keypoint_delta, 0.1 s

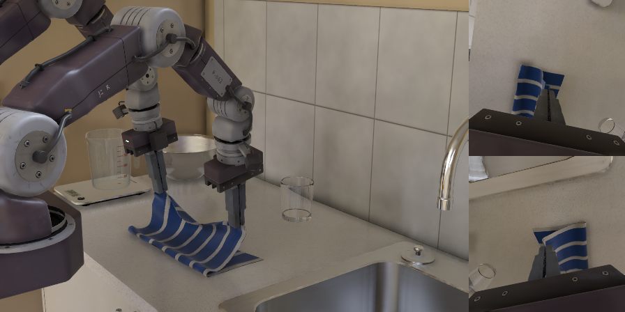R 3 482 1277, 4 97 24, -76 18 -62, 2. L -168 467 1449, 14 98 11, 76 -18 62, 2. Camera 575, 0 26 96, 100 0 0

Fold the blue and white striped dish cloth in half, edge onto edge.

R477472482497502496503500502 L472478483495501496502499502
